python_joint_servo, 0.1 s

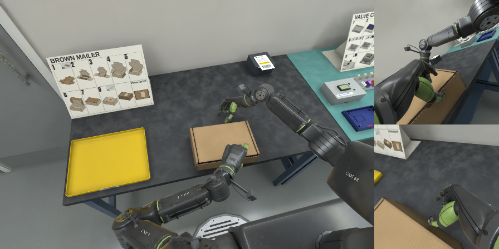R joints 50 21 -44 69 66 -66 37, 577 -47 60, -34 59 -73, 94 13 -32, 34, tips 14 13 124, 15 80 125, 6 44 74, -10 40 66, -21 40 60. L joints 32 36 -75 133 -12 -49 62, 355 -49 105, 35 -46 -82, -65 51 -57, 33, tips 15 -14 125, 15 -80 126, 6 -43 74, -10 -41 66, -21 -39 59. Torso joints 463. Base. Camera 76 234 848, 53 -12 -84, -23 -97 -1
right.servo_j([0.869, 0.358, -0.764, 1.205, 1.157, -1.158, 0.649])
right.gripper.move(0.034)
right.move_thumb(0.014, 0.013, 0.124)
right.move_index(0.015, 0.080, 0.125)
right.move_middle(0.006, 0.044, 0.074)
right.move_ring(-0.010, 0.040, 0.066)
right.move_little(-0.021, 0.040, 0.060)
left.servo_j([0.553, 0.635, -1.301, 2.317, -0.201, -0.854, 1.084])
left.gripper.move(0.033)
left.move_thumb(0.015, -0.014, 0.125)
left.move_index(0.015, -0.080, 0.126)
left.move_middle(0.006, -0.043, 0.074)
left.move_ring(-0.010, -0.041, 0.066)
left.move_little(-0.021, -0.039, 0.059)
torso.move(0.463)
base.move(0.000, 0.000, 0.000)

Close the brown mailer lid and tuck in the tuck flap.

right.servo_j([0.870, 0.357, -0.764, 1.202, 1.157, -1.157, 0.648])
right.move_thumb(0.015, 0.013, 0.124)
right.move_ring(-0.010, 0.041, 0.065)
right.move_little(-0.022, 0.040, 0.059)
left.servo_j([0.505, 0.635, -1.294, 2.246, -0.322, -0.737, 1.131])
left.move_index(0.015, -0.081, 0.126)
left.move_ring(-0.010, -0.040, 0.065)
